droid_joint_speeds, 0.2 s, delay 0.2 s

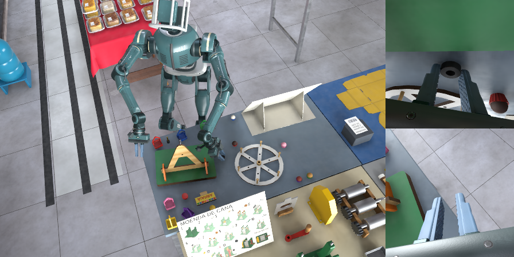R joints 99 8 -126 55 -97 40 58, 723 -88 121, 64 3 -77, 5 -100 0, 18. L joints 83 26 -109 46 -105 80 -64, 607 367 16, 0 46 -89, -100 1 0, 28. Torso joints 333. Base. Camera 1612 533 1631, -58 -19 -79, -19 98 -9

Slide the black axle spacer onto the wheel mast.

[0.00, 0.00, 0.00, 0.01, 0.00, 0.00, 0.01, 0.83, 0.07, 0.03, 0.01, 0.05, 0.01, 0.06, -0.01, 1.00, 0.000, 0.000, 0.000, 0.00]
